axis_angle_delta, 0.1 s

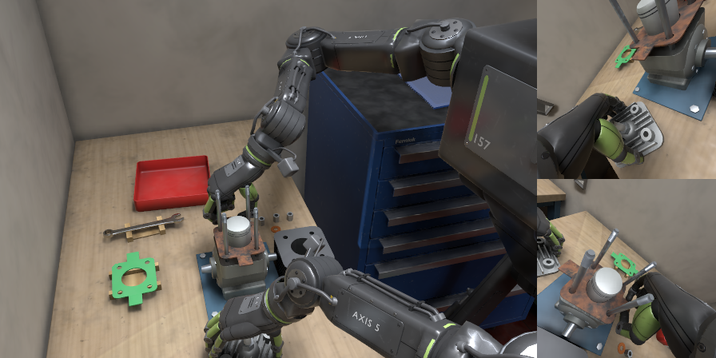R 464 -254 99, 0 0 -100, 99 -13 0, 9, tips 18 29 106, 19 62 107, 6 44 67, -10 41 59, -21 40 54. L 513 -34 23, 0 1 -100, -79 61 0, 83, tips 15 2 125, 21 -95 126, 4 -96 126, -13 -96 122, -27 -93 108. Base. Camera 666 440 706, -31 -76 -57, -93 38 0

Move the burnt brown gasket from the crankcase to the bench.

right position: 0.0 0.0 1.0; gripper: 0.6; thumb: 0.0 0.1 -0.1; index: 0.1 -0.4 -0.2; middle: 0.0 0.0 0.0; ring: 0.0 -0.1 0.0; little: 0.1 0.0 0.1
left position: 0.0 0.0 0.1; gripper: 6.8; thumb: 0.1 -3.1 0.0; index: -0.1 1.6 0.1; middle: -0.1 1.1 0.1; ring: 0.0 0.6 0.1; little: 0.0 0.0 0.0
base: 0.0 0.0 0.0
